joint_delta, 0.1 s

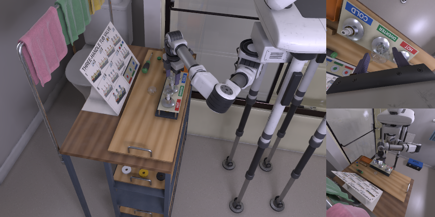R joints -63 101 73 128 70 96 79, 594 -20 143, 0 0 -100, -55 84 0, 64. Torso joints 597. Camera 663 1103 1096, -2 -69 -72, -100 1 2

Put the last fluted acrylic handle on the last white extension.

R501513476487477514503500
